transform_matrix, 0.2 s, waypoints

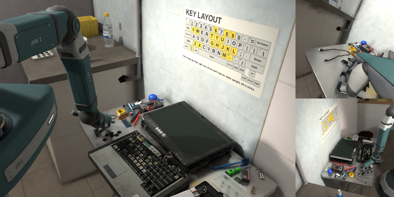R 129 555 -3, -24 17 -96, 51 86 2, 6, tips 18 30 107, 18 59 109, 6 44 74. Base. Camera 387 -313 695, -4 86 -51, 100 5 0
matrix: -0.825 0.511 -0.241 0.129 0.483 0.859 0.169 0.555 0.294 0.023 -0.956 -0.003; gripper: 0.006; thumb: 0.018 0.030 0.107; index: 0.018 0.059 0.109; middle: 0.006 0.044 0.074
base: 0.000 0.000 0.000

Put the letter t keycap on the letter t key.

matrix: -0.825 0.512 -0.241 0.130 0.483 0.859 0.169 0.556 0.294 0.023 -0.956 0.007; gripper: 0.002; thumb: 0.017 0.033 0.106; index: 0.019 0.055 0.107; middle: 0.007 0.044 0.070
